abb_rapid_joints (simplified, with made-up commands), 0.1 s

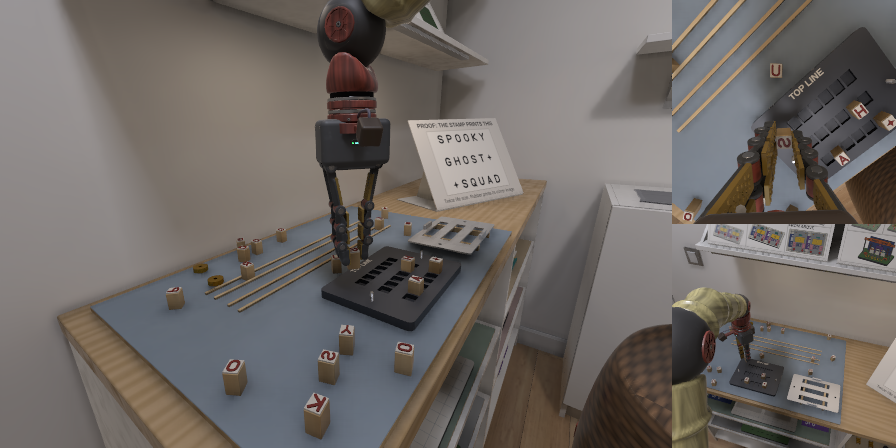R joints -37 -1 26 100 0 54 54, 427 300 88, 0 0 -100, -29 -96 -1, 17. Torso joints 91. Camera 68 533 261, 83 -47 -31, -50 -86 -3
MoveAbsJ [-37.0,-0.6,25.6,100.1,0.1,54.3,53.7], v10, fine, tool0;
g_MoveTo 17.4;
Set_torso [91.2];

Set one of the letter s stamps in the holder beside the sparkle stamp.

MoveAbsJ [-32.5,-7.1,26.8,107.0,-0.2,53.2,75.4], v400, fine, tool0;
g_MoveTo 11.5;
